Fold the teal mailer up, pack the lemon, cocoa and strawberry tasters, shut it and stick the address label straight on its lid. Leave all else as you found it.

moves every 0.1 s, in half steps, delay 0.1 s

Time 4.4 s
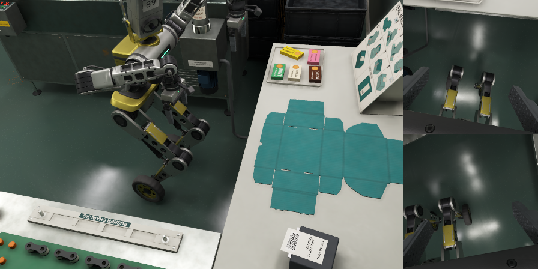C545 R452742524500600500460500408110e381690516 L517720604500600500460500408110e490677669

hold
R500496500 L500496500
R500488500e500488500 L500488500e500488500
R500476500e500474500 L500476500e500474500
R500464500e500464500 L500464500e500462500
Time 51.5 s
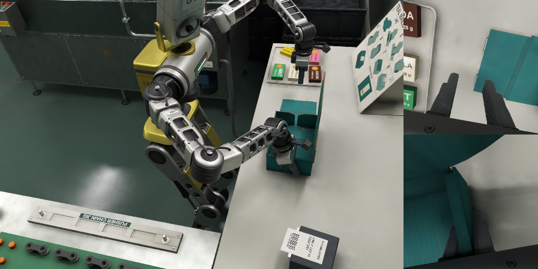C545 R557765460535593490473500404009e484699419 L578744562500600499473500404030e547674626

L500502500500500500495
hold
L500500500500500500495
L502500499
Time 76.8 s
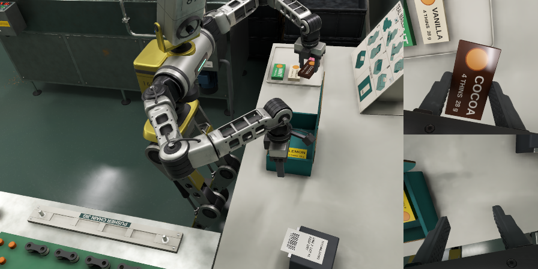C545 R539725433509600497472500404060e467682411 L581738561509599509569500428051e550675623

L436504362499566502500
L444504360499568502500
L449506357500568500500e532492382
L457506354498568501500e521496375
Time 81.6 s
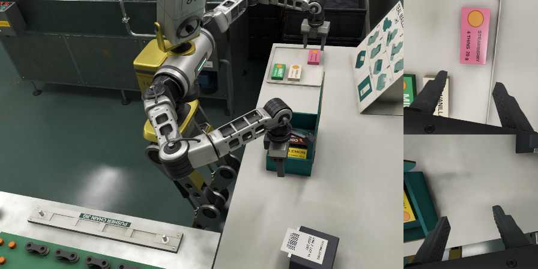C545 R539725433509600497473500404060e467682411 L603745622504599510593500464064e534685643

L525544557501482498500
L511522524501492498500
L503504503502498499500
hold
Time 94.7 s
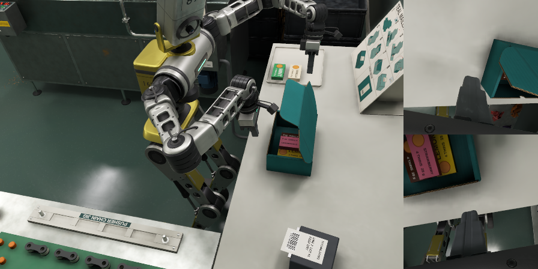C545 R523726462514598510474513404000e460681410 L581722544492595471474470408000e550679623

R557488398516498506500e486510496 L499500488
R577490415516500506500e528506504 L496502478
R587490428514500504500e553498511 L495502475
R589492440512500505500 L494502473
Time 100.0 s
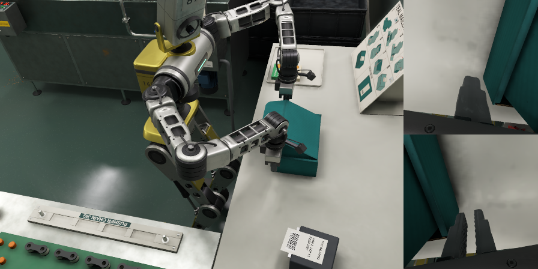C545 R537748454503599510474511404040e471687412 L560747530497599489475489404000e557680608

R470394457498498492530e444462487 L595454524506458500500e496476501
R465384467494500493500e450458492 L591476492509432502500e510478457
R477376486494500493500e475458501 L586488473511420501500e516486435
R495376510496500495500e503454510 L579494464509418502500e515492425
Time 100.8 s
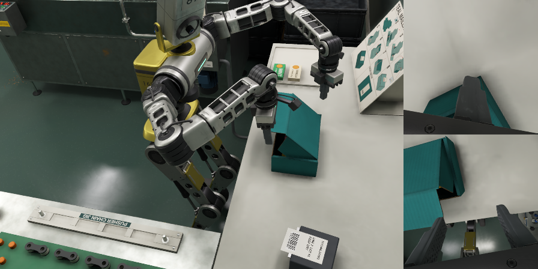C545 R535704461513599504475507404070e473668417 L592739516500600499573499431000e560677580

R537514612493500498500e585468556 L488528368502432499500
R534514601493502498500e573472558 L485528379502442499500
R531512589495502497500e565478558 L481530395500454500500
R525510578495500497500 L480536412499474498500
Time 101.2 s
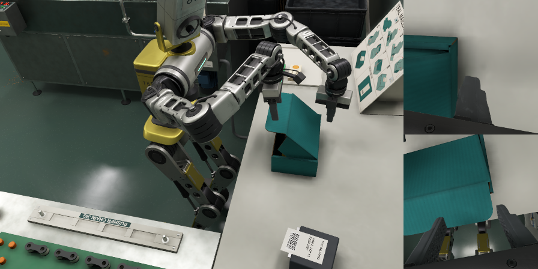C545 R542706481513599498474502403070e490662429 L590744492499600500594501466000e552684551

R520508561 L481536430499488498500
R512506534 L486524460
hold
hold
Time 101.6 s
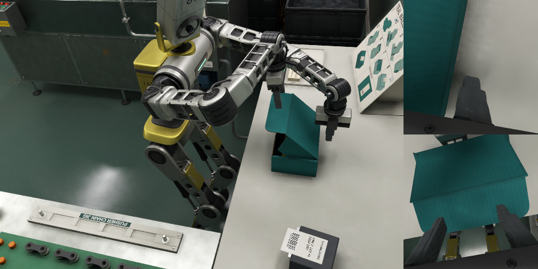C545 R545708492514599496474500403070e496661436 L587749481500600500597500475000e544690539

hold
R490524501 L496508499
R481548506 L492516500
R479556506 L490520503
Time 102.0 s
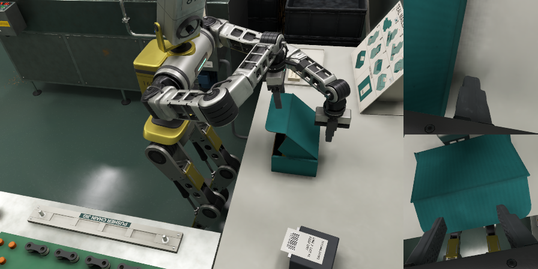C545 R544711492514599496474500403070e496663434 L586751481500600500597500474000e546690540

R481554506 L490520503
R487546504 L488524503
R496538499 L488530503
R504532499e504508501 L490526503
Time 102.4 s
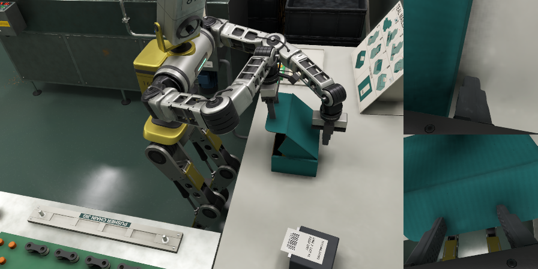C545 R541723493515599497474500403070e496668433 L584757482500600500597500474000e548691543

R510532497 L494516500
R515532495 L498508501
R521532494
R527528492
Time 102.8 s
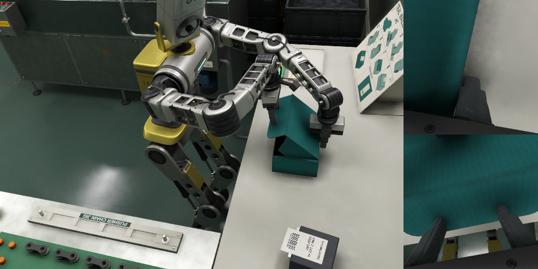C545 R543730492514599497474500403070e498670433 L583759482500600499597500475000e548692544

R527522492 L496504499
R523520493 L498510499
R515522495 L498514499
R506528498 L496520499
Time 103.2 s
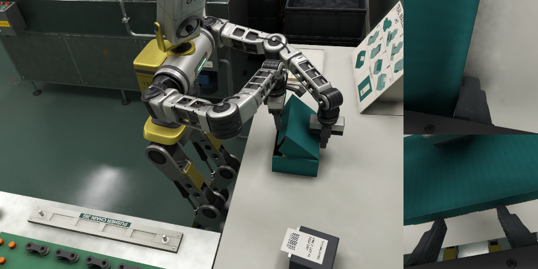C545 R547734491514599497475500403070e499673433 L583759482500600500597500475000e548692544

R498532501 L496526499
R494532502 L496528499
R494530500 L498526499
R494528500 L498526499
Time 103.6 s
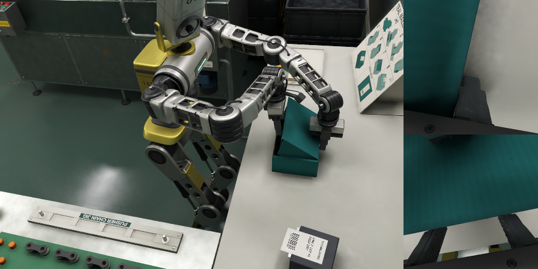C545 R545741492514599497474500403070e500677433 L583762482499600500597501475000e547694543

R496524501 L498524499
R498514501
hold
hold
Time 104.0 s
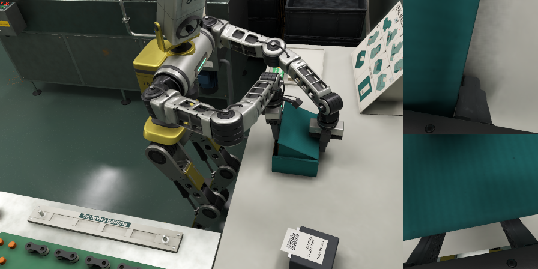C545 R544745492514599497474500403070e500679433 L583764482499600500597501475000e547695543

hold
R487486500498502494500
R475470499496502487500e483470491
R480446496495500483500 L498512499
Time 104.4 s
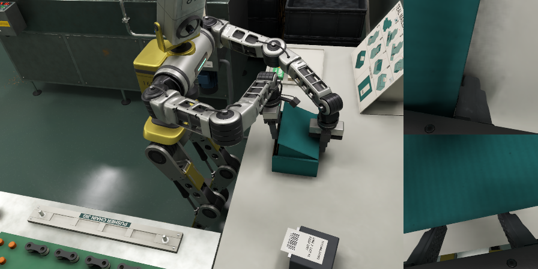C545 R541742492519598495474500403070e498676432 L583764482499600500597501475000e547695543

R497432488494500481500
R523444481495500483500
R541468477496500487500
R540504480498500492500
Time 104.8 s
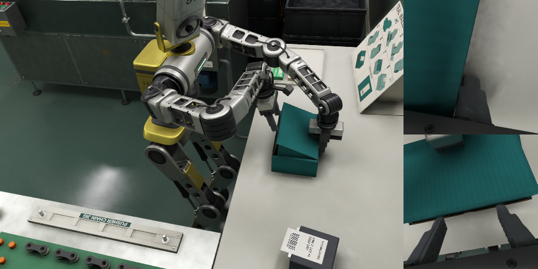C545 R546731488532594491474500403070e495670430 L583764482499600500597501474000e547696543

R530534487498500494500
R511546495
R496544501 L501504498
R490542503e504512499 L507490496
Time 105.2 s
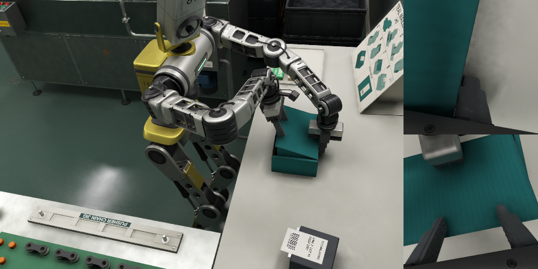C545 R548740487533594491474500403070e496675429 L583765482499600500597500474000e547696543

R492540502 L515472495
R496534501 L515452495
R498526501 L512438497
R498516501 L508432498
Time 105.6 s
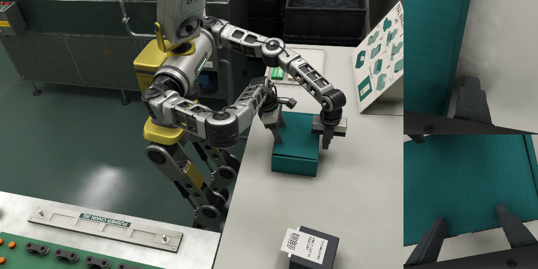C545 R547746487533594491474500403070e497677430 L586754481500600500597500474000e546692541

R500512500 L506436498
L504462499
L500488500
hold
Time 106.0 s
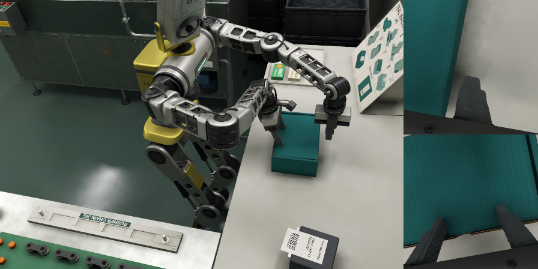C545 R547747487533594491474500403070e497678430 L586747481500600500597500474000e545688540

hold
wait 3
L500502500
hold
hold
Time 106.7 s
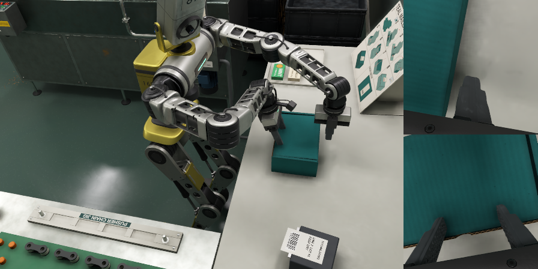C545 R547747487533594491474500403070e497678430 L586747481500600500597500474000e545688540

hold
R497468490496496501460 L498466515500500500528
R491440471490492501500 L496432535
R480446425473478500500 L489424555
R466472379456464500500e425470451 L479440563
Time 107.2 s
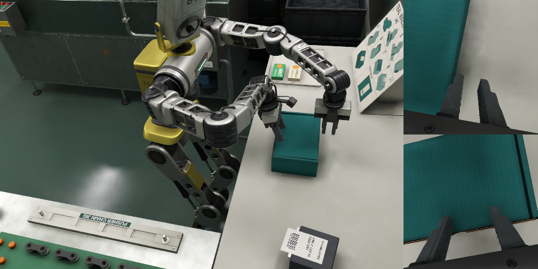C545 R545738479534593484482490402030e491673426 L585736488500600499597500474028e552679552

R461484353449458503500e409478446 L483466542e518460559
R461484349447456503500e396492445 L492488517
R463488346446456501500e385508449
R465494348446456501500
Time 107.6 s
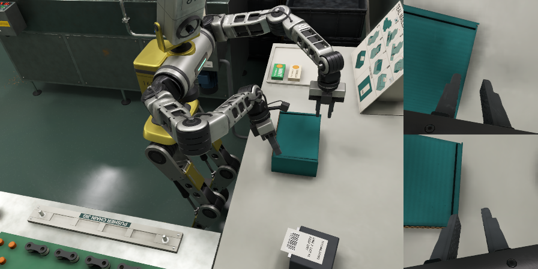C545 R538735451540584465510458410030e468671414 L583732493500600500597500474028e554673560

R468502351446456501500e363556461
R470508350446456501500e353582475
R472518350446458501500e352588492
R475522353446460501500
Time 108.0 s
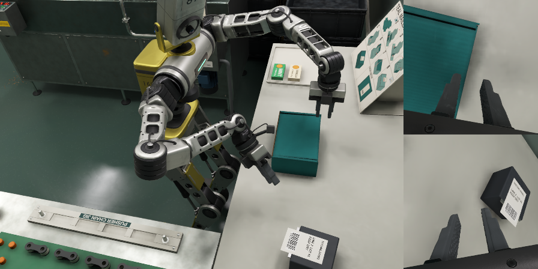C545 R531736419554568450536428441030e437687409 L583732493500600500597500474028e554674559

R479524373452464502500
R483522401463470501500
R491514442477482500500
R496504480
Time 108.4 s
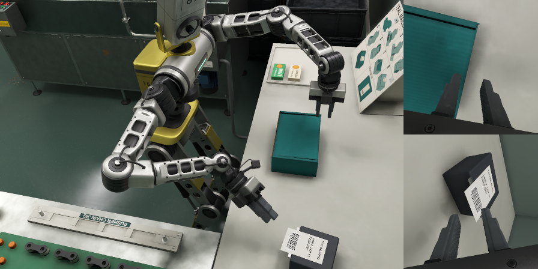C545 R526741394566552446547415476030e421693413 L583732493500600500597500474028e554674559

hold
hold
R514522492
R528542483
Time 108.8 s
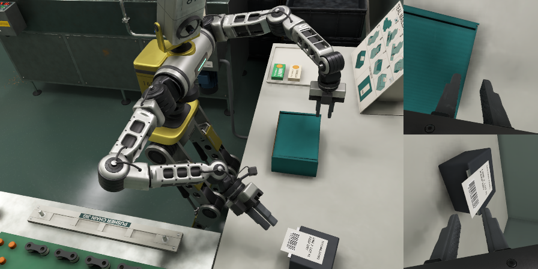C545 R527742392567551446547415478030e422693412 L583732493500600500597500474028e554674559

R536536479
R535518477
R533506478
R529500479
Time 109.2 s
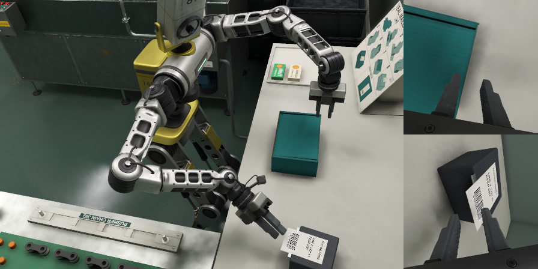C545 R534748388567551446547415478030e432691409 L583732493500600500597500474028e554674559

R517498487
R505498494500502500500
R500500500
hold
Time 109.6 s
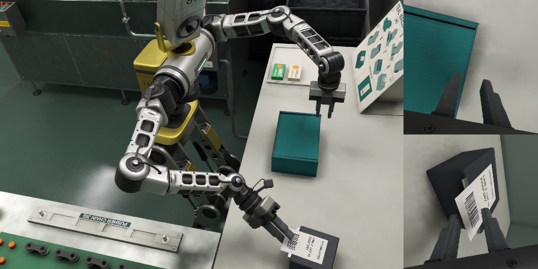C545 R537747385567551446547415477030e434691409 L583732493500600500597500474028e554674559

R500500500500500500470
hold
hold
hold
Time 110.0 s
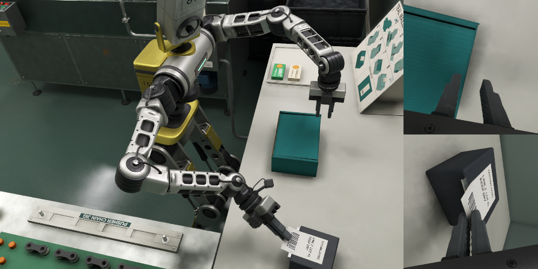C545 R538745385567549445545414478000e434691409 L583732494500600500597500474028e554673559

hold
R496512501
R494504502
R495494504
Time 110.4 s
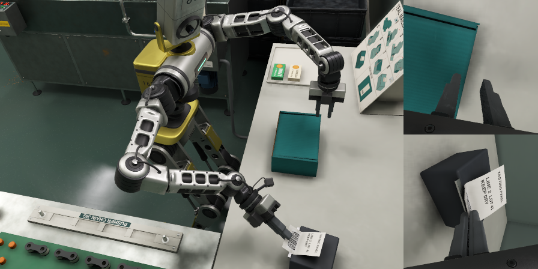C545 R537745385567550445546414478000e434691409 L583732493500600500597500474028e554674559

R493478504
R491450505
R486432510
R487422535501498502500
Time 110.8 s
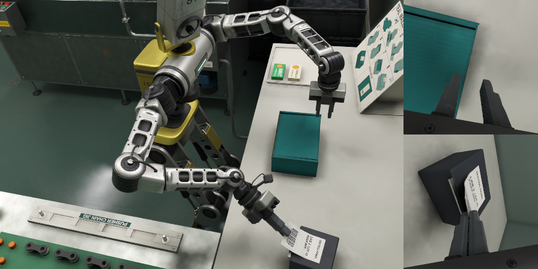C545 R536738386567551446547415477000e429691410 L583732493500600500597500474028e554674559

R499426561501496504500
R516448595501494504500
R528470623502494506500
R532484637502492506500
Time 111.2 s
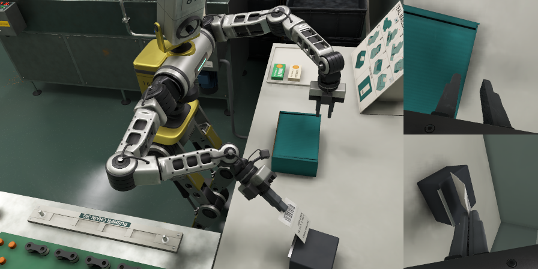C545 R537724403567553448550416478000e434688409 L583732493500600500597500474028e554674559

R534490642502492506500
R533496647504492505500e627456506
R534502649504492505500e642454523
R535504648502492508500e652460541
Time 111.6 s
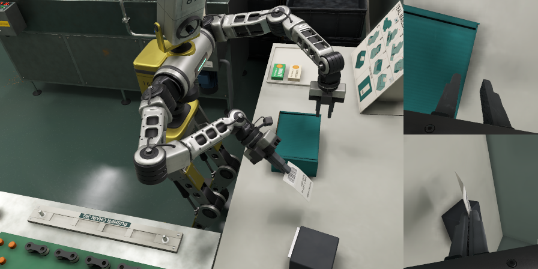C545 R544723434568557453555419480000e461679410 L583732493500600500597500474028e554673559

R536504650502490508500e651470560
R534504651502490506500e644474576
R531504647504492505500e632484592
R528502629504492505500e604490590
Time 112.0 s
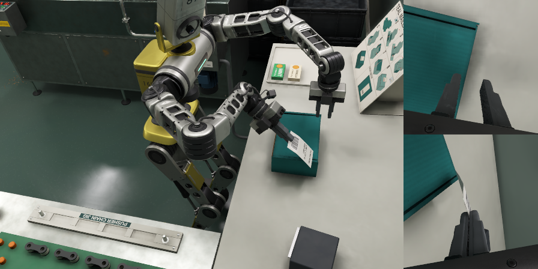C545 R552723471567561459560422482000e492673427 L583732493500600500597500474028e554674559

R522504602501492504500
R513502557
R505500517501498502500
hold
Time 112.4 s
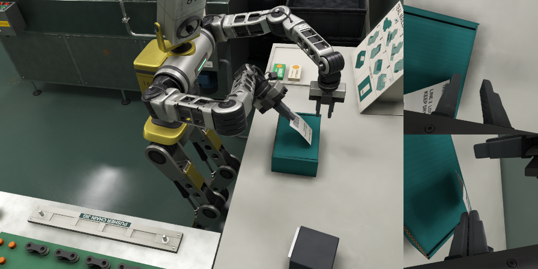C545 R555724485567563461563424484000e503673437 L583732493500600500597500474028e554674559

hold
R500500500
hold
R500510500
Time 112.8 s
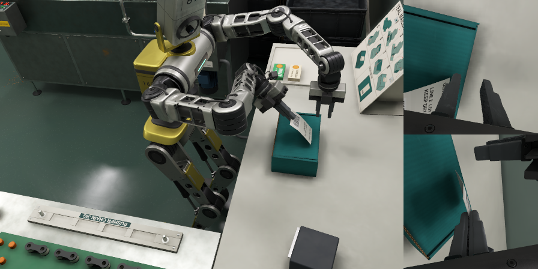C545 R555724484567563462563424484000e502673437 L583732493500600500597500474028e554674559

R500528500
R496542501
R488546503
R481544506
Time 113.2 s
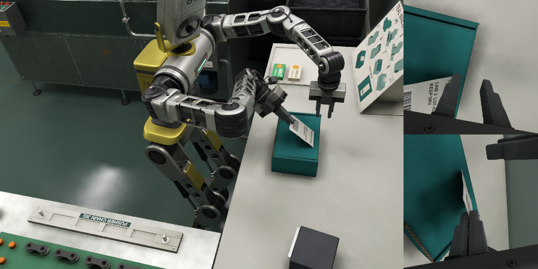C545 R554732485567563462563424484000e504677438 L583732493500600500597500474028e554674559

R477544507
R481542506 L489506493
R484536503 L470516482499500498500
R490530501 L454524472
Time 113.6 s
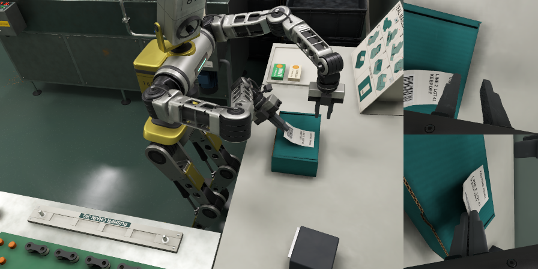C545 R550741486567563462563424484000e506683439 L580733491500600499597500474028e554674559

R496522501 L447528468499500498500
R498514501 L444530465499500498500
R498506501 L444532466499500498500
L457536473499498498500
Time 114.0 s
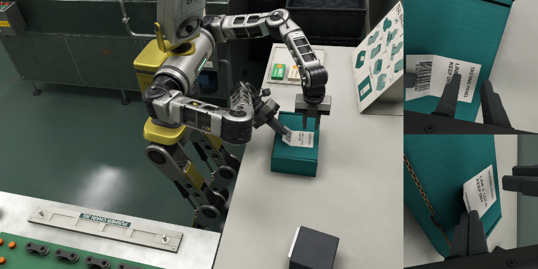C545 R550743486568562461562423484000e507685439 L567741483502600499597498474028e552675555

L475538485
L489536493500500500500
L497530497
L500518500
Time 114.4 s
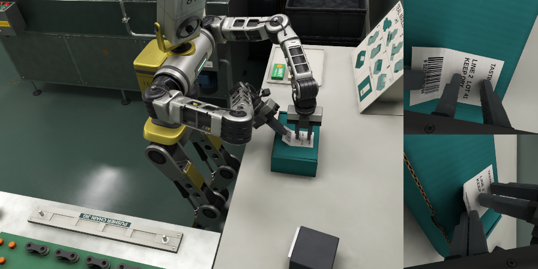C545 R550743486568562461562423484000e507685439 L565747482503600499597497475028e552678552

L502510501
hold
hold
R502502499500500500500
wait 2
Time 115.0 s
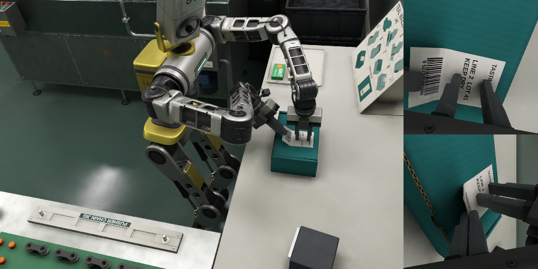C545 R550743486569562461561422484000e507685439 L565747482503600499597497475028e552678552

hold
R502502499500500500500
hold
hold
hold
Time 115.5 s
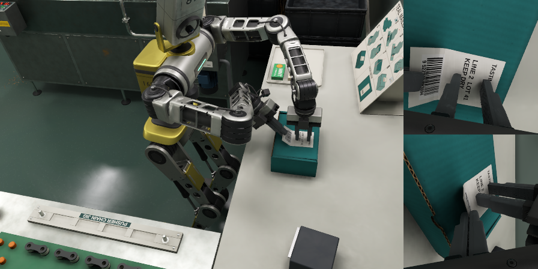C545 R550743486569561461561422485000e507685439 L565747482503600499597497475028e552678552

R502502499501500502513
hold
R502502499500500500500
hold
R500500500
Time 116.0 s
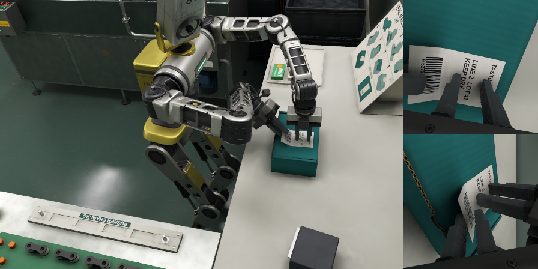C545 R550743486569561461561422484013e507685439 L565747482503600499597497475028e552678552

R495500504501500502500
R486500508501500504500
R476500511
R472500512
